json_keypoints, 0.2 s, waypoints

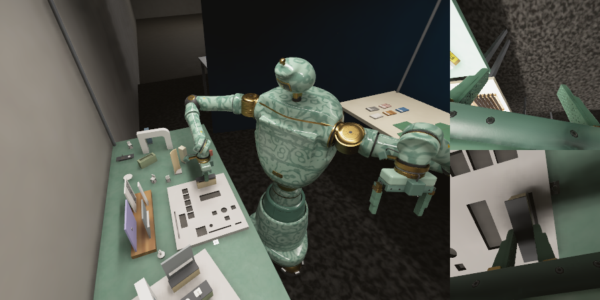R 386 -289 80, 1 -1 -100, -51 -86 0, 27. L 313 453 367, 20 16 -97, -60 80 0, 110. Base. Camera 910 368 908, -57 -55 -62, -67 74 -5
{"right": {"points": [384.2, -288.8, 199.9, 397.7, -269.3, 80.0, 374.0, -309.5, 79.9]}, "left": {"points": [289.1, 434.0, 483.0, 274.4, 504.8, 367.3, 352.4, 400.8, 366.7]}, "base": [0.0, 0.0, 0.000]}

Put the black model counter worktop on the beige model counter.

{"right": {"points": [383.8, -289.5, 193.5, 394.7, -274.2, 73.6, 376.1, -305.9, 73.5]}}
